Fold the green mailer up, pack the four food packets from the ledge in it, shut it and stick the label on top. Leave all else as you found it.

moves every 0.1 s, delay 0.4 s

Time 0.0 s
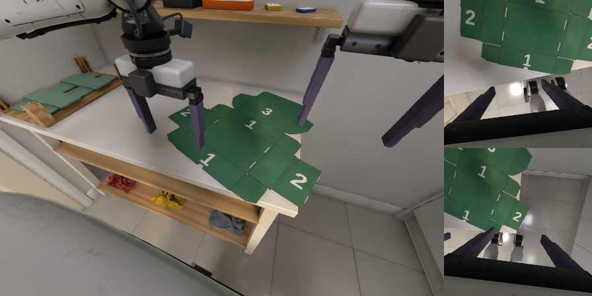C547 R551553303500600500592500460128e597499245 L468573319500600500592500460128e395517306 E523547

hold
R500498500 L500499500
R500495500e500495500 L500495500e500495500
R500489500e500489500 L500489500e500488500
R500484500e500483500 L500484500e500483500
R500480500e500480500 L500480500e500480500
R500476500e499478500 L500476500e501478500
R500475500e499478500 L500474500e501478500
R500478500e500479500 L500477500e500479500
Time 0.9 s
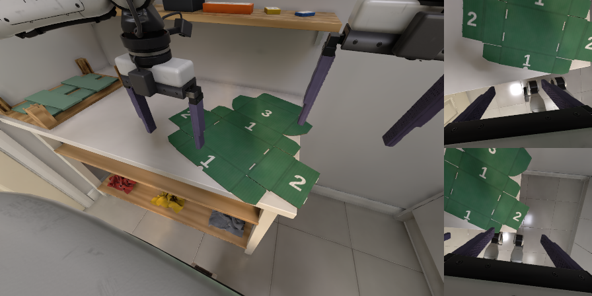C547 R551553303500600500592500460128e596500245 L468572320500600500592500460128e395518306 E523547

R500479500e500479500 L500479500e500479500
R500479500e500479500 L500479500e500479500
R500478500e500479500 L500479500e500479500
R500480500e500480500 L500481500e500480500
R500481500e500480500 L500481500e500481500
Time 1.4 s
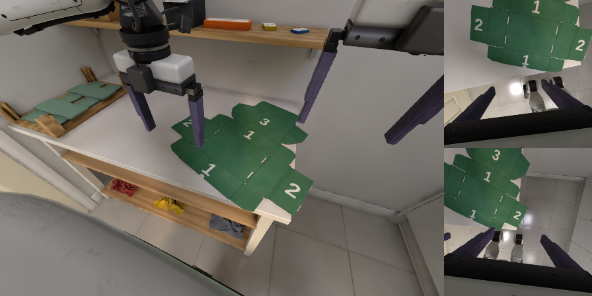C547 R551552303500600500592500460128e596500245 L468571319500600500592500460128e395518306 E523547

R500481500e500480500 L500481500e500481500
R500480500e500480500 L500480500e500480500
R500480500e500480500 L500479500e500480500
R500481500e500481500 L500481500e500480500
R500481500e500481500 L500482500e500481500
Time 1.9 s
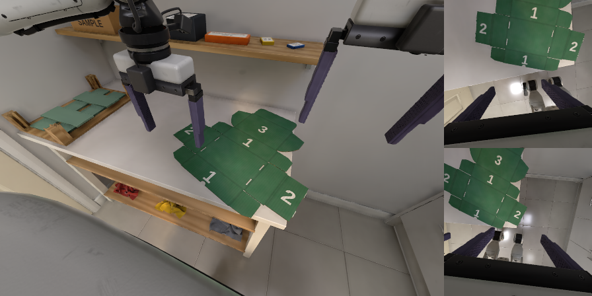C547 R551551303500600500592500460128e596499245 L468571319500600500592500460128e395518306 E523547

R500482500e500481500 L500481500e500481500
R500481500e500481500 L500480500e500481500
R500481500e500481500 L500481500e500481500
R500481500e500481500 L500481500e500481500
R500482500e500481500 L500482500e500481500
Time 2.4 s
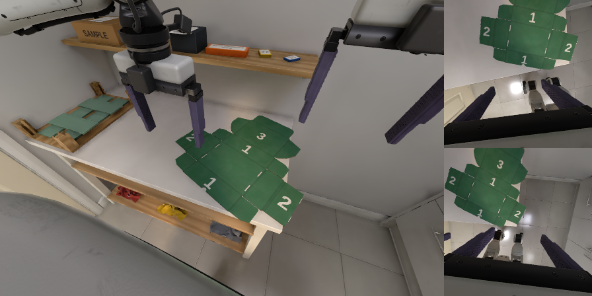C547 R551551303500600500592500460128e596499245 L468571319500600500592500460128e395517306 E523547

R500483500e501482500 L500484500e500482500
R500487500e502483501 L500487500e499483500
R500492500e501489501 L500492500e499489500
hold
hold
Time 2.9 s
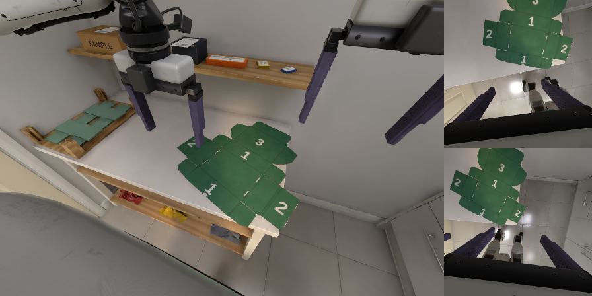C547 R551552303500600500592500460128e596499245 L468571319500600500592500460128e395517306 E523547

hold
hold
hold
hold
L502501499499499499500
L505502497498498498500
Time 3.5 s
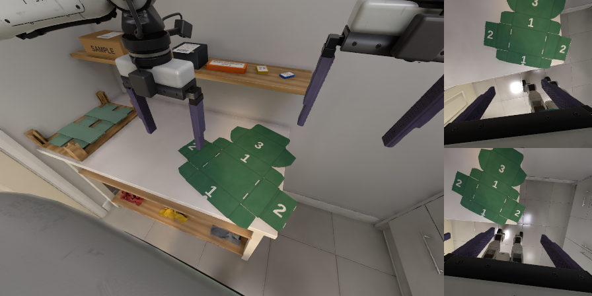C547 R551553303500600500592500460128e597499245 L468572319500600500592500460128e395517306 E523547

L508504493497497496500
L513506490495495494500
L518508487492493492500
L522508484490491491500
L525508481488489490500e497505500
L529506478486487488500e496506499
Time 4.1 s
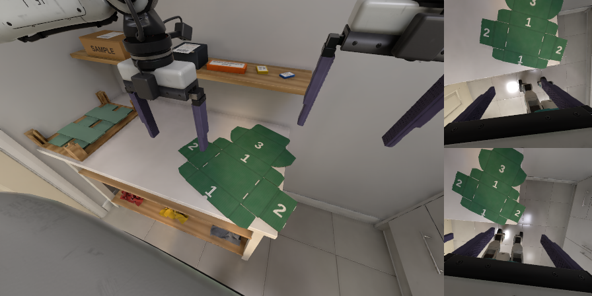C547 R551553303500600500592500460128e597499245 L471574317505600496593494464128e395518307 E523547

L532503477484485487500e495511500
L535500476481482487500e495511500
L537496477478479487500
L539492479475477487500
L539488484472474487500
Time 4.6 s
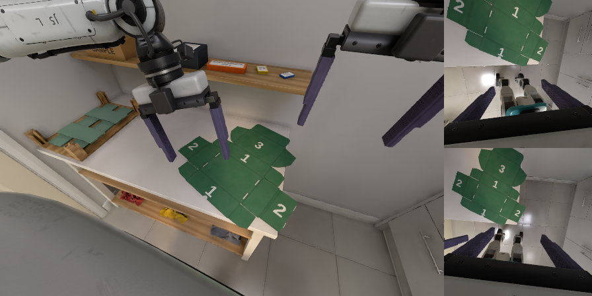C547 R551553303500600500592500460128e597499245 L485578307526594478595471488128e394521307 E523547

L539484491470471488500
L538481499467469489500
L535479508464468490500
L531480519461466491500
L527482530458464492500
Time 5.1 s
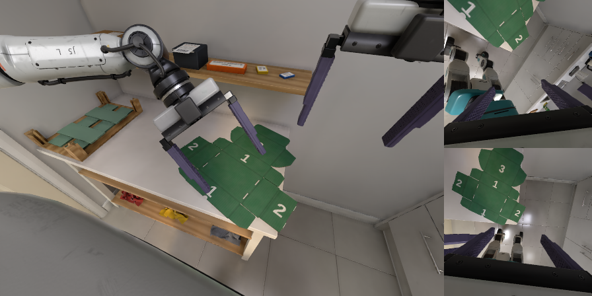C547 R551553303500600500592500460128e597499245 L506574296561568459578458545128e392529307 E523547

L521485540455463493500
L514490549453463494500
L506496556451463494500
L499503559448462493500
L492510560446462492500
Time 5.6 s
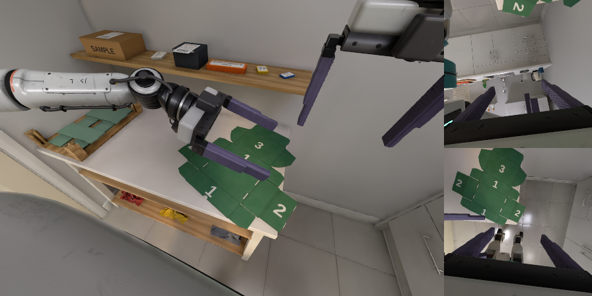C547 R551553303500600500592500460128e597499245 L523564306592529475525506597128e388536305 E523547

L485517557445462491500
L480525551444462491500
L476532542444462490500
L473538530446462490500e504505504
L470542518449463491500e505504504
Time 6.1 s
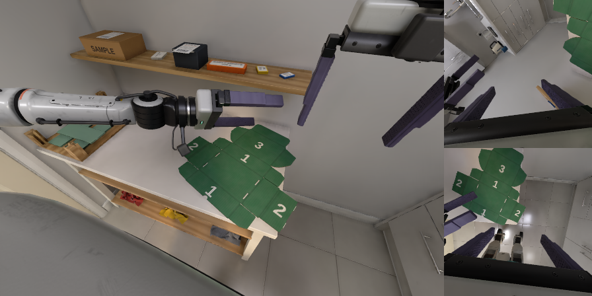C547 R551553303500600500592500460128e597499245 L523565337595516525474586543128e387542304 E523547

L470544506453464492500e507504505
L469545494456464494500
L468543485458465497500
L468540477462467499500
L468536470466469502500
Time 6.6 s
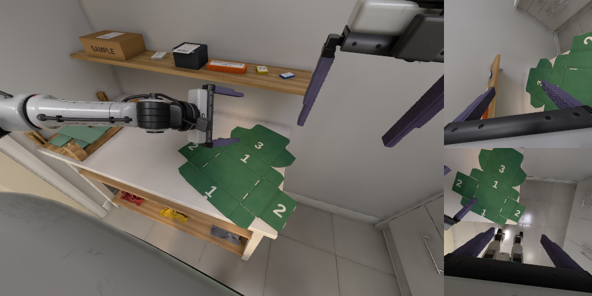C547 R551553303500600500592500460128e597499245 L509585354569547555500576435128e388545305 E523547

L469531465469471504500
L470525463472473506500e504507503
L472519462475476507500
L474514463479478508500
L476510467482481509500
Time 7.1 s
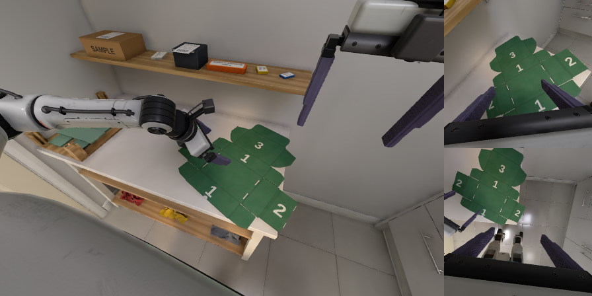C547 R551553303500600500592500460128e597499245 L491607342538583542554517417128e391547307 E523547

L478506470485484509500
L481503474488487508500
L484501478490489507500e501505501
L487500482492492505500
L491500487494495504500
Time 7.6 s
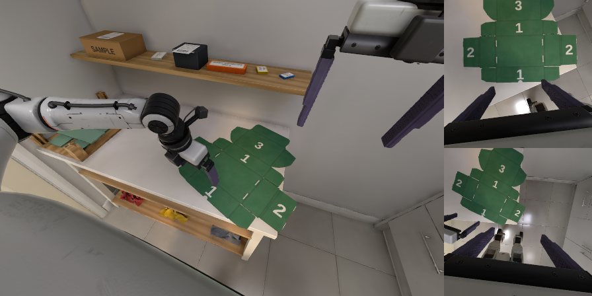C547 R551554303500600500592500460128e597499245 L477616322513598515583498445128e393549308 E523547

L495500493497497503500
L498500497499498502500
L499500499
hold
hold
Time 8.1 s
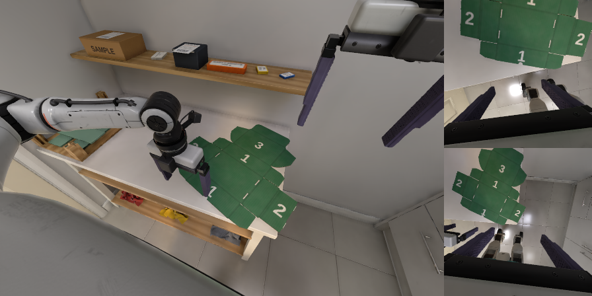C547 R551553303500600500592500460128e597499245 L469616312501600501591499459128e393551309 E523547

hold
R499500500
R496501500500501502500
R490503500500503505500
R484504500500504508500
R478504499499506512500
R472503499498509515500e507507498
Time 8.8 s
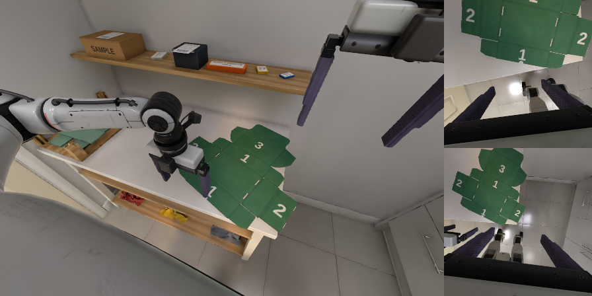C547 R550553303500600500592500460128e597499245 L469616312500600500592500461128e394551309 E523547

R466502498497511518500e507508498
R461498498496513521500e509511499
R458493498494515525500e512514498
R455487499491518527500e512516498
R454480500488521529500e513518498
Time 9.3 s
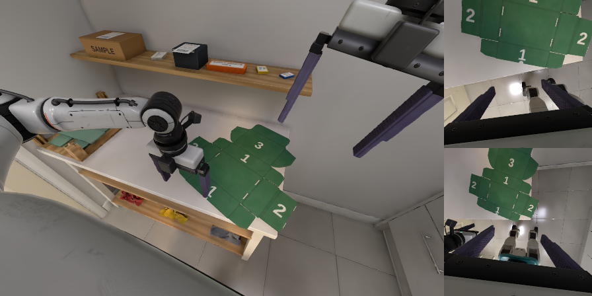C547 R539555303479598499584518449128e599502245 L469616312500600500592500461128e394550309 E523547

R456472502484523532500e514519496
R461464505480524534500
R468457510476525535500
R477452515472526536500
R488451522468527537500
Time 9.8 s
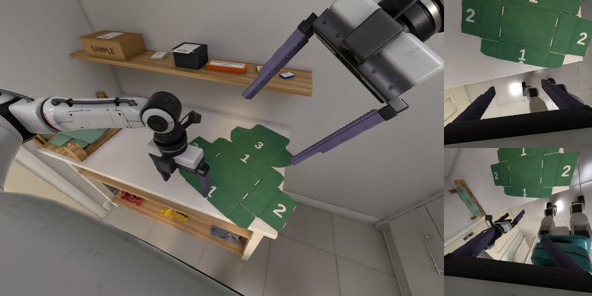C547 R514548302434575500546540420128e605510245 L469616312500600500592500461128e394551309 E523547

R500452529464526538500
R513457535460525539500
R524467540458525539500
R535478544456524539500
R544492545455523539500
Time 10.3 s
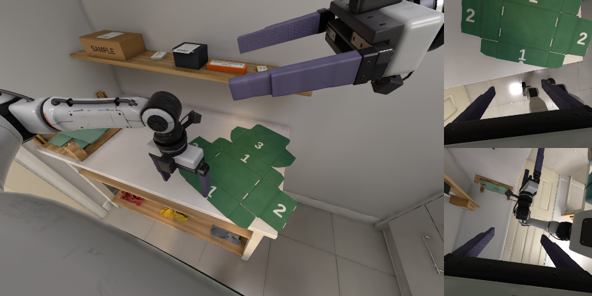C547 R502523311404522517482498402128e612521242 L469616312500600500592500461128e394551309 E523547

R550509544454523540500
R554525541454523540500
R556540534454523539500
R556554525455523538500
R554566513456524537500e507514486
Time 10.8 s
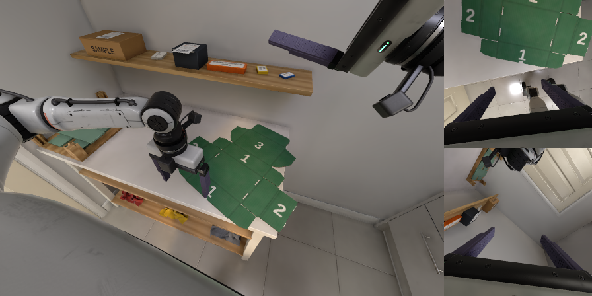C547 R519511334421486560481413454128e618531235 L469616312500600500592500461128e394551309 E523547

R550575501456525535500e506509486
R545580488458526533500e505510486
R539583475459527530500e504512487
R533581463461527527500e504510486
R527578453463527523500
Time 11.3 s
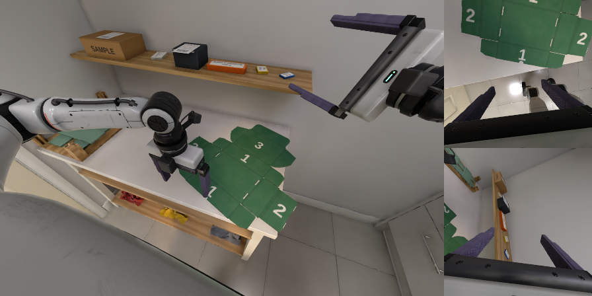C547 R549540347461511591549418531128e622540228 L469616312500600500592500461128e394551309 E523547

R523571445464526519500
R518562439466525515500
R514554436468524512500
R511544436470522509500
R508536437473520506500e500506494
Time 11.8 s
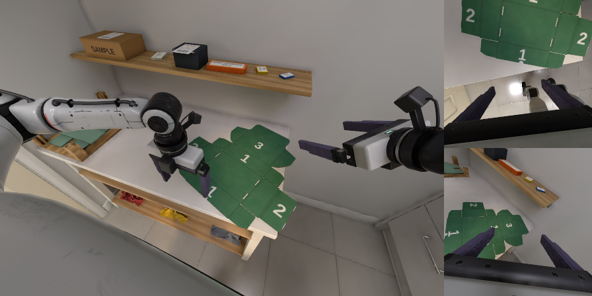C547 R568584328487563576595485529128e625547219 L469616312500600500592500461128e394551309 E523547

R507528440475518504500e501506493
R506520445478516502500e501504494
R505514452481513500500e501503495
R504510459484510500500
R503507467487508500500
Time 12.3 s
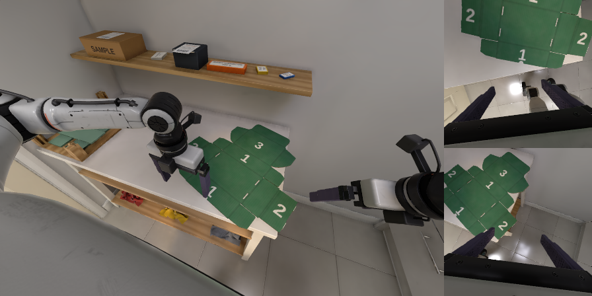C547 R574608296495592539599509490128e626549212 L469616312500600500592500461128e394551309 E523547

R503504474490507499500
R502502482493505499500
R501501490496502500500
hold
hold
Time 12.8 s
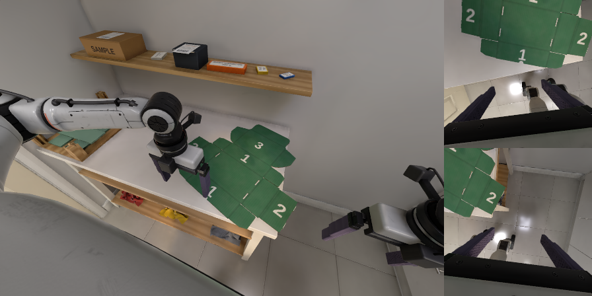C547 R576616269499600505593503463128e626550209 L469616312500600500592500461128e394551309 E523547

hold
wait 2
B500500503
B500500510
B500500517
B500500524
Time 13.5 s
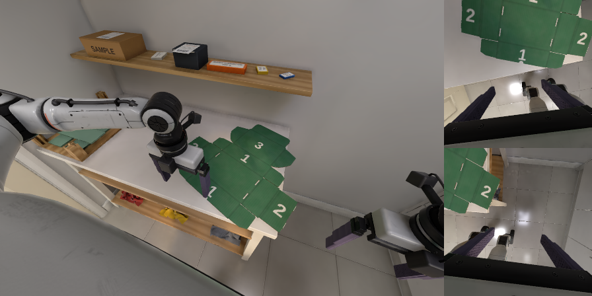C547 R577616265500600500592500460128e626550208 L469616312500600500592500461128e394551309 E523547

B500500530
B500500536
L499500500 B500500542
R499500501 B500500548
B500500554
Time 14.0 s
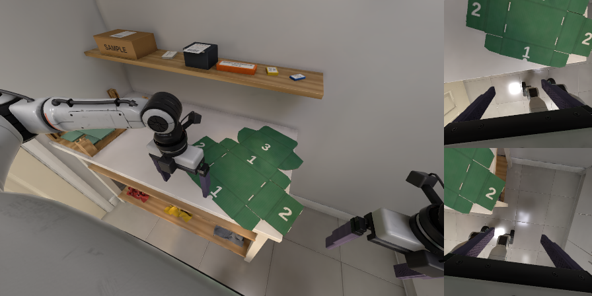C547 R577616265500600500592501460128e626550206 L469616312500600500592500461128e395551310 E523547

B500500559
B500500564
B500500568
B500500571
B500500574
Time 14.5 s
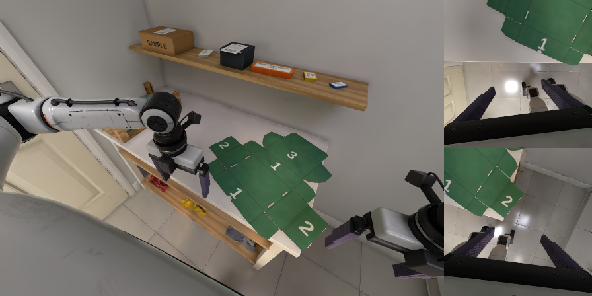C547 R577616265500600500592500460128e626550205 L469616312500600500592500461128e396551311 E523547

B500500577
L499500500 B500500580
B500500582
B500500582
B500500582
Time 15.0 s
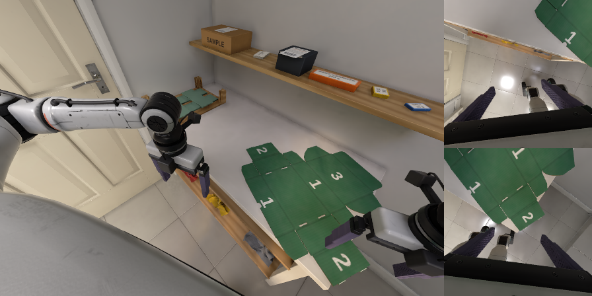C547 R577616265500600500592500460128e626550204 L469616312500600500592500461128e397551312 E523547

B500500583
B500500583
B500500581
B500500579
R500500500 B500500577
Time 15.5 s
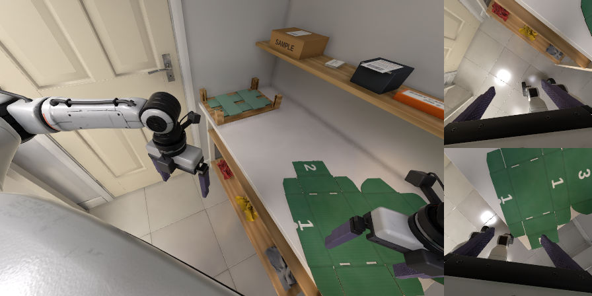C547 R577616265499600500592500460128e626550204 L468616312500600500592500461128e397550312 E523547

B500500574
B500500570
B500500566
B500500562
B500500558
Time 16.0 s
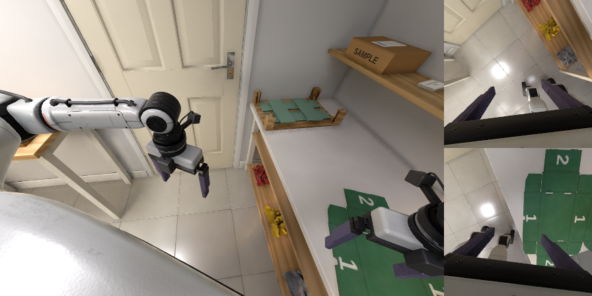C547 R577616265500600500592500460128e626551205 L469616312500600500592500461128e396550311 E523547

B500500553
L501500500 B500500547
B500500540
B500500534
R501500499 B500500528
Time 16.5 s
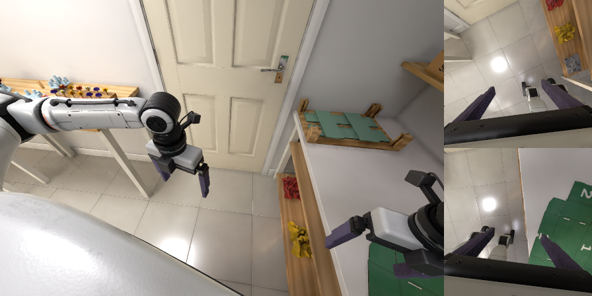C547 R577616265500600500592500460128e626551206 L469616312500600500592500461128e395550311 E523547

B500500522
B500500515
L501500500 B500500508
B503500503
B513500500
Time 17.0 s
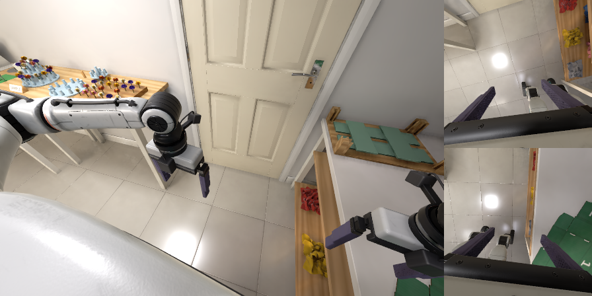C547 R577616265500600500592500460128e626550207 L469616312500600500592500461128e395551310 E523547

B527500500
B541500500
L501501502499500500500 B551500500
B556500500
B556500500
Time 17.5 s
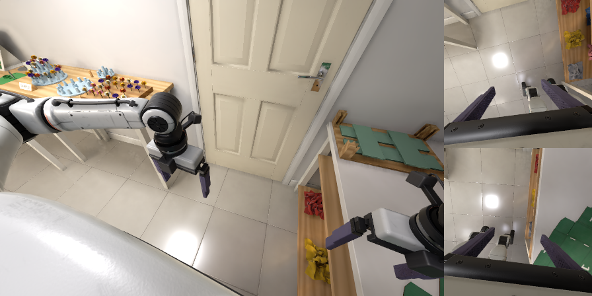C547 R577616265500600501592500460128e626551208 L469616312500600501592500461128e394551309 E523547

B552500500
B543500500
B530500500
B515500500
B503500499
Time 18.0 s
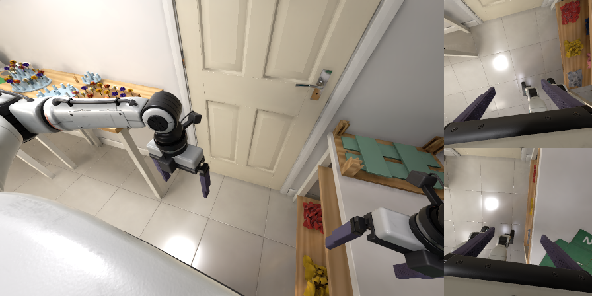C547 R577616265500600500592500460128e625550205 L469616312500600500592500461128e393551306 E523547

B498500493
B498500486
B500500478
R501501500 B501500472
B501500465
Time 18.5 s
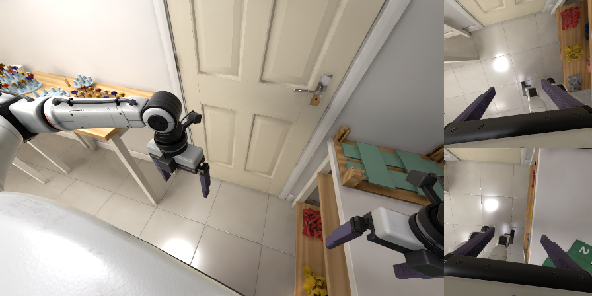C547 R577616265500600500592500460128e626550209 L469616312500600500592500461128e394551309 E523547

R500500499 B500500458
L501500500 B500500452
B500500447
L500500500500501500500 B500500442
L500500500 B500500437
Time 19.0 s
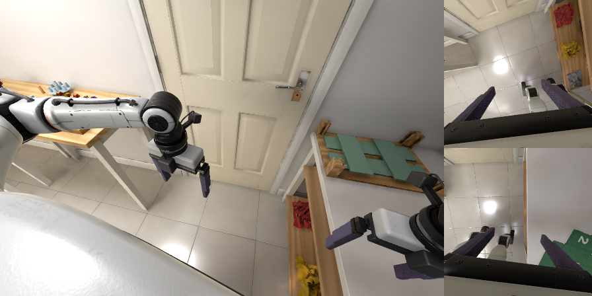C547 R577616265500600500592500460128e626550210 L469616312500600500592500461128e392551307 E523547

R500500499 B500500432
B500500428
B500500425
B500500423
B500500420
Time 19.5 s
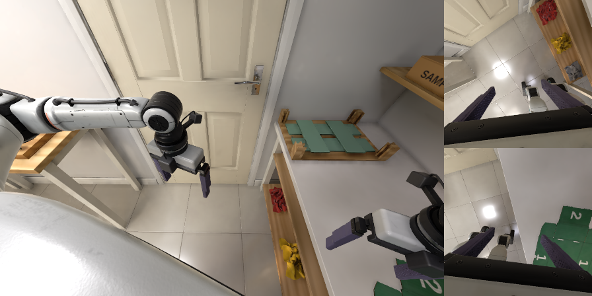C547 R577616265500600500592501460128e626550211 L469616312500600500591500460128e392551307 E523547

B500500419
B500500418
B500500417
B500500417
B500500419
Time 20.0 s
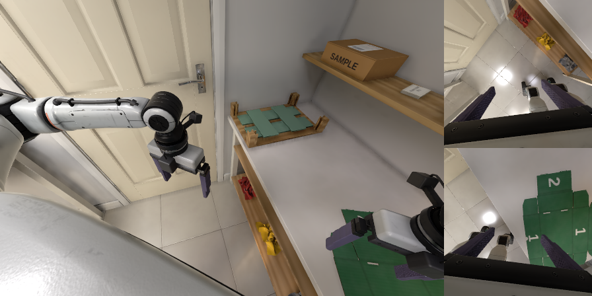C547 R577616265500600500592501460128e626550212 L469616312500600500592500460128e391551306 E523547

B500500421
L500500500 B500500423
B500500425
B500500428
B500500433
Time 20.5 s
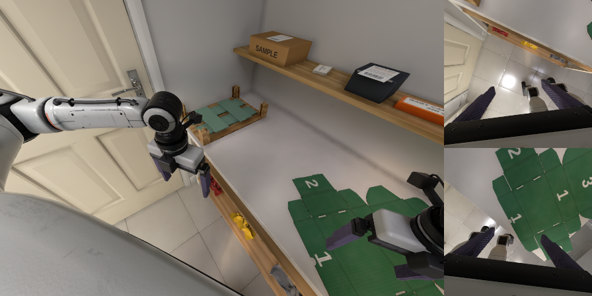C547 R577616265499600500592501460128e626550212 L469616312500600500592500460128e391551306 E523547

B500500437
B500500442
B500500447
B500500453
B500500459
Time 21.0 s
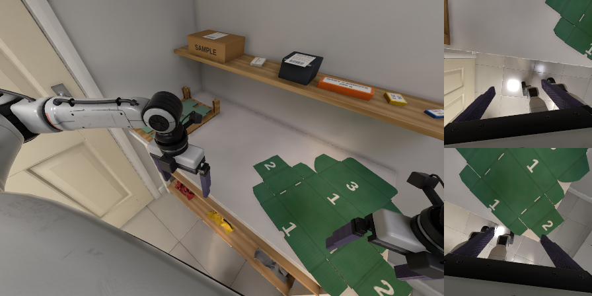C547 R577616265499600500592501460128e626550211 L469616312500600500592500460128e392551307 E523547

B500500465
R500500501 L499500500 B500500472
B500500479
B500500486
L499500500500499500500 B500500493
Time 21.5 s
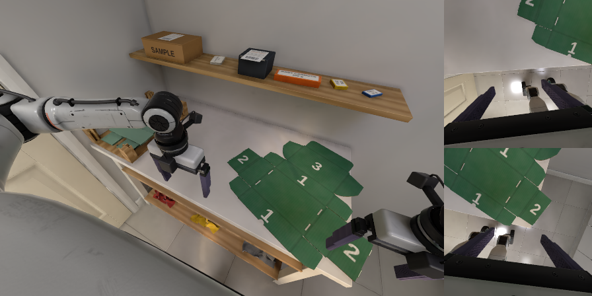C547 R577616265499600500592501460128e626550209 L469616312500600500592500460128e393551308 E523547

hold
hold
hold
hold
E497500
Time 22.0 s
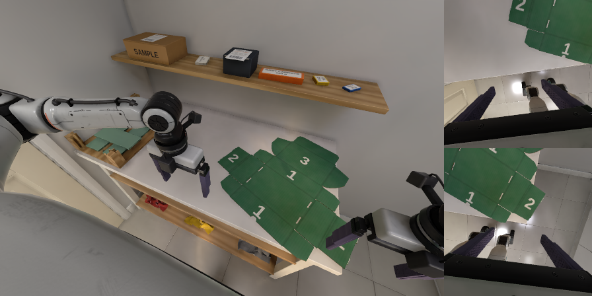C547 R577616265500600500592501460128e626550208 L469616312500600500592500460128e394551309 E523547

E479497
E450494
E425490
E417490
E432491
hold
